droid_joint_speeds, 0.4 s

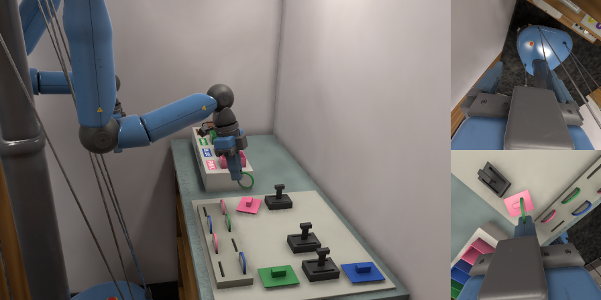R joints 2 -9 116 -12 -97 47, 411 -272 114, 16 -21 -97, -79 -62 0, 3. L joints -4 -45 130 0 -85 4, 165 210 64, 0 0 -100, 0 -100 0, 94. Torso joints 830. Base. Camera -62 -1143 617, 41 82 -40, 90 -44 2

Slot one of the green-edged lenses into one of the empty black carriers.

[0.23, 0.33, -0.39, 0.36, 0.23, -1.47, 1.00, 0.00, 0.00, 0.00, 0.00, 0.00, 0.00, 0.00, 0.000, 0.000, 0.000, 0.000]
